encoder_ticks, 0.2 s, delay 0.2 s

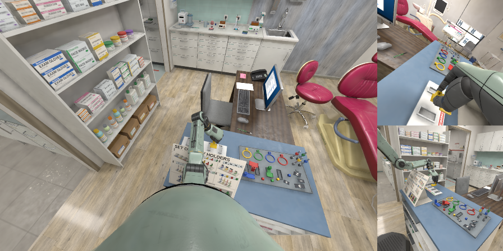R joints 4 29 68 -38 -98 99, 661 -173 128, 10 -4 -99, -29 -96 1, 2, tips 19 41 149, 21 71 151, 8 53 78, -14 51 69. Torso joints 818. Base. Camera 107 2 944, 64 2 -77, 3 -100 0
2094,2383,2819,1612,927,3180,2,19,41,149,21,71,151,8,53,78,-14,51,69,818,0,0,2048

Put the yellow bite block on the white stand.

1990,2463,2620,1626,955,3336,0,20,49,147,22,63,149,8,53,79,-13,50,70,818,0,0,2048
